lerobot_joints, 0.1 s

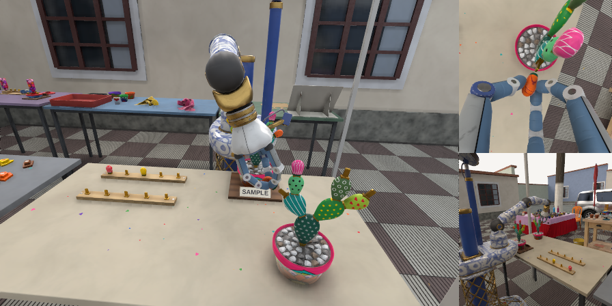R joints 3 55 18 47 9 76 11, 682 150 238, 2 41 -91, 100 -9 -2, 9, tips 0 -23 146, 7 4 144, -5 4 144. Torso joints 582. Base. Camera 1125 120 506, -90 -12 -41, -14 99 2
{"j1.pos": 2.6, "j2.pos": 54.8, "j3.pos": 17.8, "j4.pos": 46.7, "j5.pos": 9.5, "j6.pos": 75.6, "j7.pos": 10.6, "grip.pos": 7, "thumb_x.pos": 0.0, "thumb_y.pos": -23.2, "thumb_z.pos": 145.9, "index_x.pos": 6.9, "index_y.pos": 4.1, "index_z.pos": 144.3, "middle_x.pos": -5.4, "middle_y.pos": 4.1, "middle_z.pos": 144.4, "t1.pos": 582.2, "forward.pos": 0.0, "left.pos": 0.0, "turn_left.pos": 0.0}

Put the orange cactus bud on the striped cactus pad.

{"j1.pos": 1.9, "j2.pos": 55.4, "j3.pos": 17.6, "j4.pos": 45.3, "j5.pos": 9.1, "j6.pos": 76.1, "j7.pos": 10.7, "grip.pos": 7, "thumb_x.pos": 0.0, "thumb_y.pos": 4.9, "thumb_z.pos": 129.9, "index_x.pos": -9.1, "index_y.pos": -14.8, "index_z.pos": 128.3, "middle_x.pos": 5.7, "middle_y.pos": -15.8, "middle_z.pos": 132.2, "t1.pos": 582.2, "forward.pos": 0.0, "left.pos": 0.0, "turn_left.pos": 0.0}
